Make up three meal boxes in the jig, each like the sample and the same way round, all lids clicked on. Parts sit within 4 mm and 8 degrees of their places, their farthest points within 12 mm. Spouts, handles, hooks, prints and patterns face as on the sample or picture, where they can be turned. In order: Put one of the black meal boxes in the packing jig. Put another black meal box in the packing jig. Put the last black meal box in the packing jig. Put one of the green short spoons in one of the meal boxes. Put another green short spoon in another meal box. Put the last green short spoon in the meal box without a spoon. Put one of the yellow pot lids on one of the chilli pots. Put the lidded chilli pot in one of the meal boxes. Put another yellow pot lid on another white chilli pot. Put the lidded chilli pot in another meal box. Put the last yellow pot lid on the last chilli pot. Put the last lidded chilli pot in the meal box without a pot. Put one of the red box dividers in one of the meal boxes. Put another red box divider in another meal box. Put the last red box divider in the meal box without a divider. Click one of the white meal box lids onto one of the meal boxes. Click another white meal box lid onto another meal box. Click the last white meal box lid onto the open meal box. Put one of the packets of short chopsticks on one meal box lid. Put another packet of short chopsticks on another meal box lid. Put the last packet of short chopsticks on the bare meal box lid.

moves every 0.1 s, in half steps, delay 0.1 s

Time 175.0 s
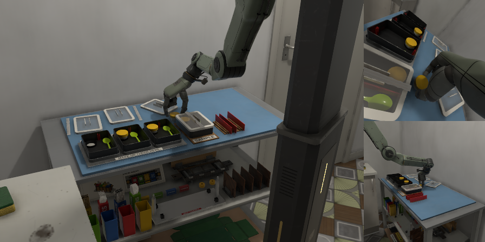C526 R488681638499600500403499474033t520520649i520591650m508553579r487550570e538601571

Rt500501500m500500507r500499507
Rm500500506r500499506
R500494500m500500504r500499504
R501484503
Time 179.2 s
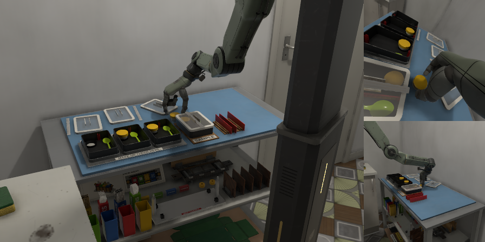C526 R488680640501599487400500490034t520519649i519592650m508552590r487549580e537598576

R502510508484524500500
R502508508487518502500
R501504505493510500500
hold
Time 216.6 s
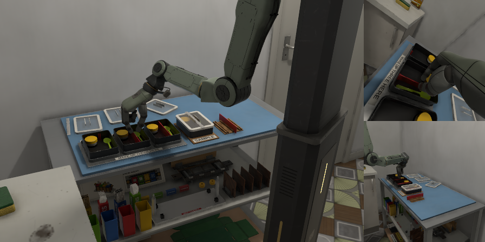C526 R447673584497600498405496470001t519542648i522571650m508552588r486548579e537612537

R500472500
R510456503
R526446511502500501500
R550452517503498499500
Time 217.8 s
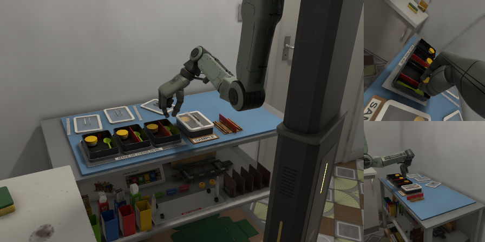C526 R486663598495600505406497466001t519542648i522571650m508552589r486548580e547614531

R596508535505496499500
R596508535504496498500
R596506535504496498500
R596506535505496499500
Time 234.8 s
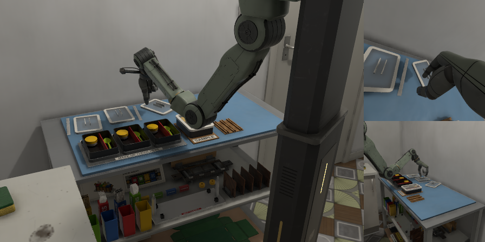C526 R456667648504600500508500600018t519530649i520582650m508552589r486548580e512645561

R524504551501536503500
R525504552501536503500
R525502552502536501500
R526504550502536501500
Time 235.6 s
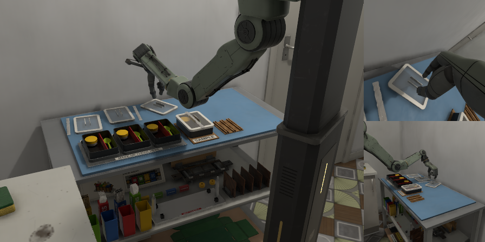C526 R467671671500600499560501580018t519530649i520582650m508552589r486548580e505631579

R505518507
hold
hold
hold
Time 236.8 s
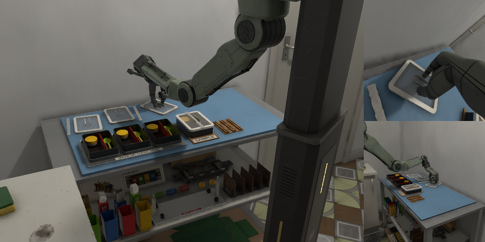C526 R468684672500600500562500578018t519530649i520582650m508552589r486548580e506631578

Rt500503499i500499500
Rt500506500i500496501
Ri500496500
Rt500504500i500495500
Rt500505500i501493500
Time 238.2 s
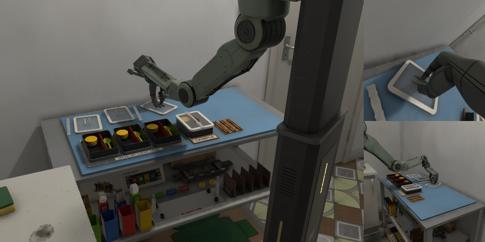C526 R468683672500600500562500578008t519536648i521572651m508552586r486549576e506632578

Rm500500496r500500497
Rm500500496r500500497
Rm500500496r500501497
R500500500m500500496r500501497
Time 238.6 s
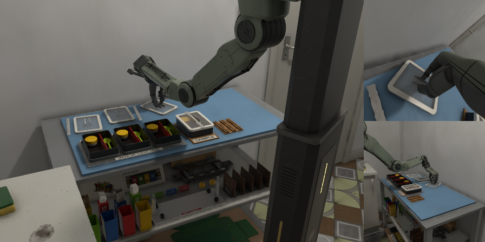C526 R468683672500600500562500578007t519536648i521572651m508553582r486549573e506632578

R498482499
R498462496500498500500m500500497r500501497
R494444487500490500500
R488440472500480500500m500501498r500501498
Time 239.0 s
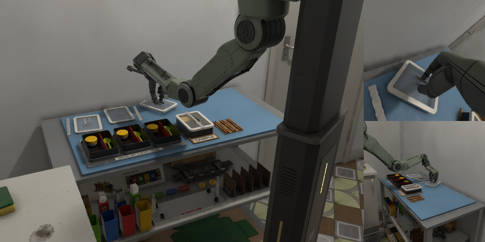C526 R467676671500600500559500580008t519536649i521572651m509553577r486550569e506632577

R481458461500472500500
R476482454499466497500t502513497m500501499r500501499
R474494450498464499500
R474496450500464500500
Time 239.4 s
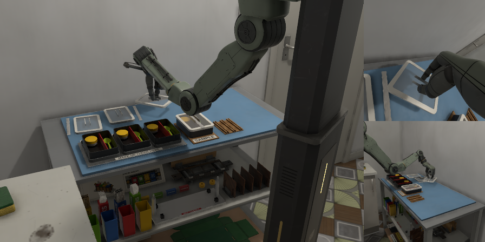C526 R463670662500600500541500591008t519535649i521572651m509554576r486551568e508637572

R475496451500464500500
R475496451499464502500
R475496451499464502500
R475496451500464500500
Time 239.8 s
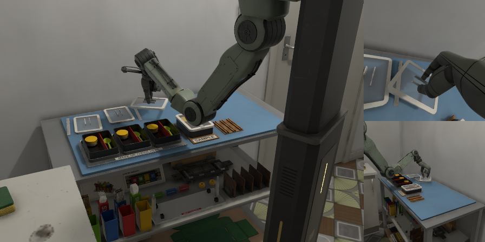C526 R457669650500600500511500599008t519535649i521572651m509554576r486551568e513645562

R475496451500462500500
R475496451498462499500
R475496451497464501500
R474496450499464502500
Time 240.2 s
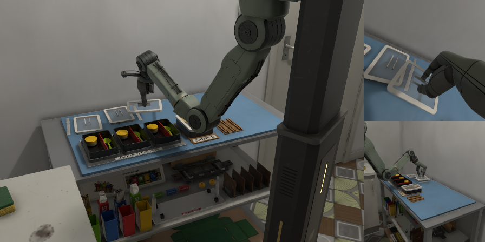C526 R452668640500600500486500599008t519535649i521572651m509554576r486551568e515648557

R474496450500464500500
R475494451500464500500
R475496451497464501500
R475496451497464501500
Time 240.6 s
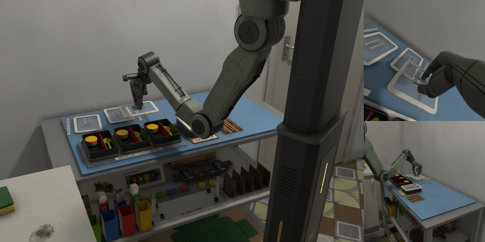C526 R445667628500600500456500590008t519535649i521572651m509554576r486551568e518651552

R475496451499464502500
R475496451499464502500
R475494451500464500500
R475494451500462500500
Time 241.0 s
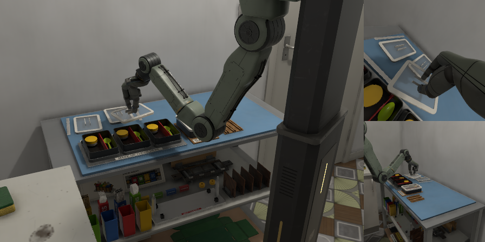C526 R440666618500600500436500577008t519535649i521572651m509554576r486551568e520652550

R474496450497462501500
R475496451497464501500
R475496451500464500500
R475496451498464499500
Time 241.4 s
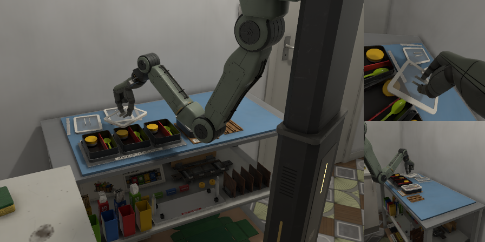C526 R435665607500600500417500555008t519535649i521572651m509554576r486551568e520652548

R475496451497464501500
R474494453499464502500t502514496i502488496
R475494451499464502500
R475494451498464499500
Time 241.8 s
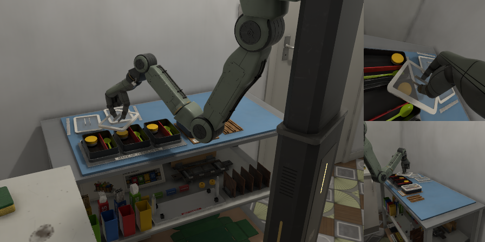C526 R429664596500600501405500530008t519536649i521572651m509554576r486551568e518652548

R474496450498464499500
R474496450499464502500
R475496451499462502500
R475494451498464499500
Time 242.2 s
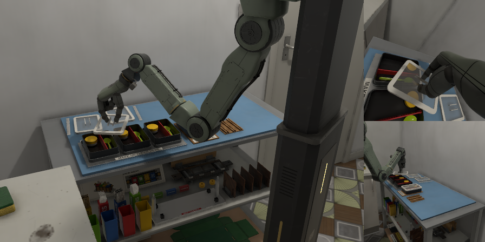C526 R423663584500600500400500498008t519536648i521573651m509554576r486551568e514650548

R474494453498464499500
R475496451497464501500
R475500451499464502500
R476506454500466500500
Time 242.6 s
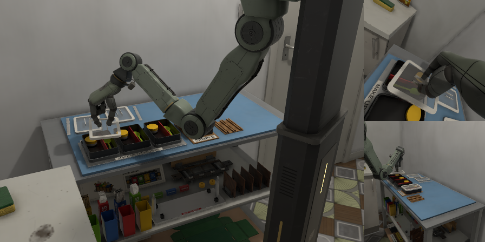C526 R417662573500600500404500471008t519536648i521573651m509554576r486551568e508648548

R483518465498474499500
R489524480499484502500
R496518491499494502500
hold
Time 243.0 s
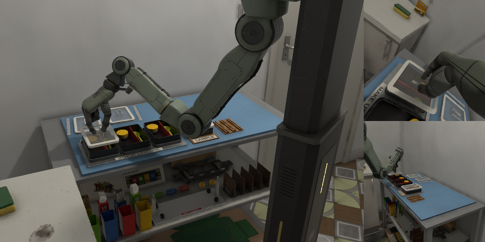C526 R414666568500600500409500458008t519536648i521573651m509554576r486551568e507647548

hold
R499500502500500500500
hold
hold
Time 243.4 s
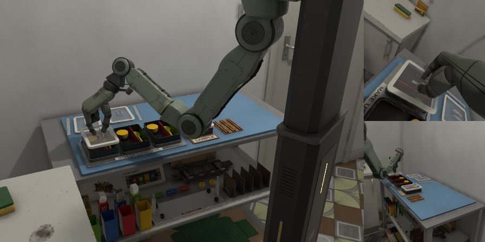C526 R414667568500600500409500458008t519536648i521573651m509554576r486551568e507647547

R500510500500502500500
R498520499
R498520499
R500516500500502500500
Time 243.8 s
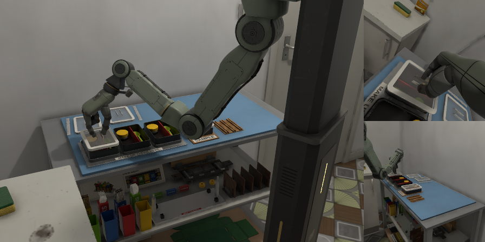C526 R414670568500600500409500459008t519536648i521573651m509554576r486551568e508648547

R500516500
R501514498500500500500
hold
R500502500
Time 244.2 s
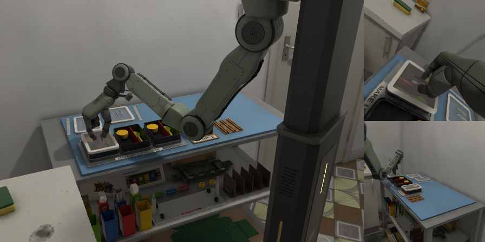C526 R414673568500600500409500459008t519536648i521573651m509554576r486551568e509649546

hold
hold
hold
hold
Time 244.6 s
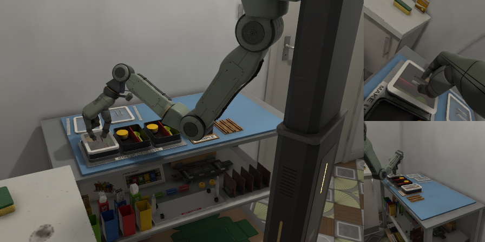C526 R414673568500600500409500459008t519536648i521573651m509554576r486551568e509649546

hold
hold
hold
hold
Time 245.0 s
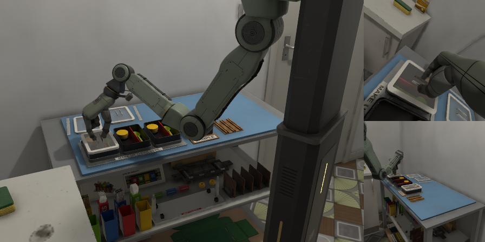C526 R414673568500600500409500459008t519536648i521573651m509554576r486551568e509649546

hold
R500508500
R500514500
R502520501
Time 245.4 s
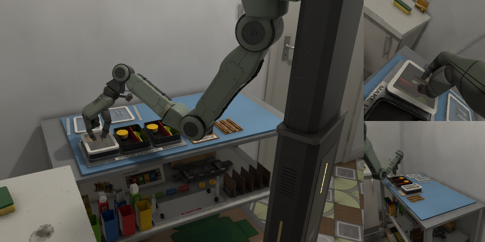C526 R414673568500600500409500459008t519536648i521572650m509554576r486551568e509649546

R502528501
R500534500t501512497i502486496
R502538501
R502540501
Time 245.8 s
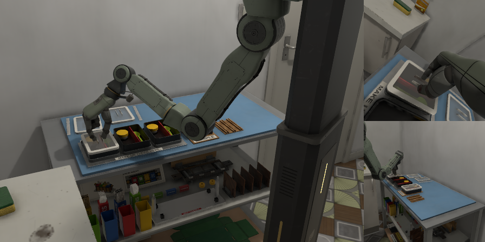C526 R414673568498600500409498459008t519535648i521571650m509554576r486551568e509649546

R502538501
R502526501
R502514501
R502502501
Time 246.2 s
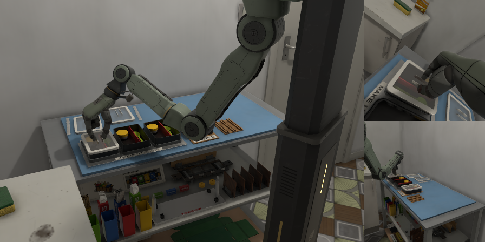C526 R414673568499600499409499459008t519535648i521571650m509554576r486551568e509649546

R502492501
R502490501
R501492498
hold
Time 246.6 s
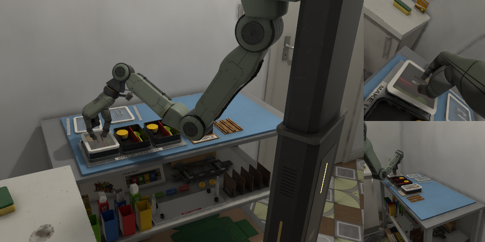C526 R414672568500600500409500459008t519535648i521572651m509554576r486551568e509649546

hold
R500504500
R500508500t501510498i502490497
Rt500503499i500497499
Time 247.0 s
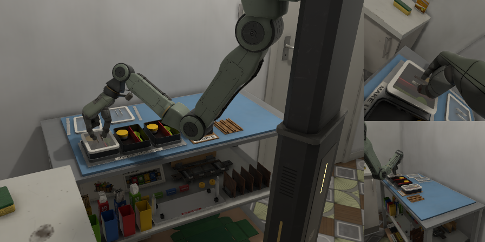C526 R414672568500600500409500459008t519535648i521572651m509554576r486551568e509649546

Rt500499500i500501500
R500500500
Rt500499500i500501500
Rt500499500
Rt500497500i499503500
Rt500494500i499507499m500499503r500499503
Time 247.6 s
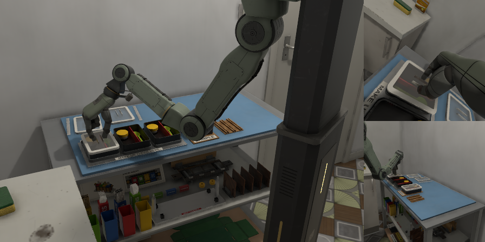C526 R414673568500600500409500459012t519533649i521574651m509554576r486551568e509649546

Rt500496500m500500505r500498507
Rt501499500m499499509r501497508
Rt501502500m499499508r500498508
Rm500501505
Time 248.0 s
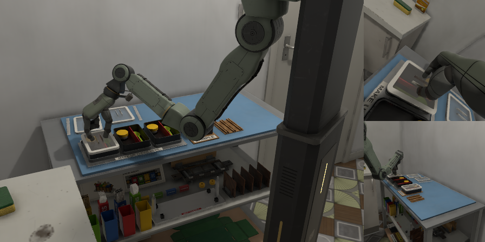C526 R414673568500600500409500459019t519529649i520581650m508553583r487549575e509649546

Rt500502500m500500503r500500503
Rm500500503r500500502
Rm500500503
R500496500
R500480500m500500502
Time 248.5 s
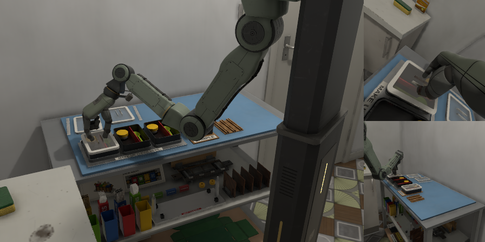C526 R414673568500600500409500459016t519531649i520581650m508552588r486548580e509649546

R498462503
R491450520
R483448541502502501500t500499500i500501500
R471472566504504500500
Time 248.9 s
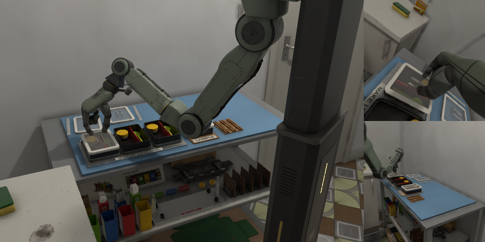C526 R413666569500600500409500459016t519531649i520581650m508552590r486548580e506647548

R462500585506506501500
R460512593505506503500
R460512593505506503500
R460512593507506504500
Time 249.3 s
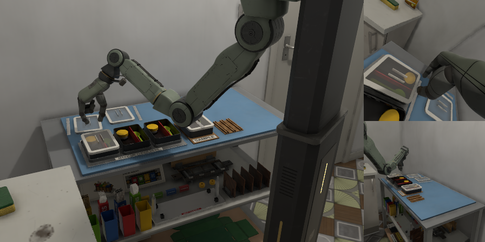C526 R406663586499600503407501463018t519530649i520582650m508552590r486548580e498639557

R460514593507506504500
R460514593507506504500
R459514590507506504500
R464516581508506502500
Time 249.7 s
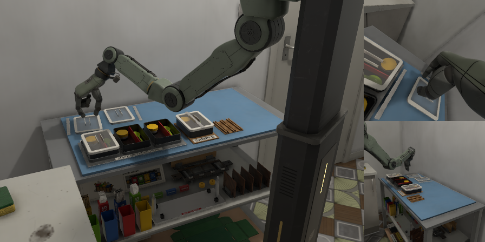C526 R397666607498600507406500467018t519530649i520582650m508552590r486548580e492628568

R469520572508504502500
R476524553507504504500
R484530532
R494526515
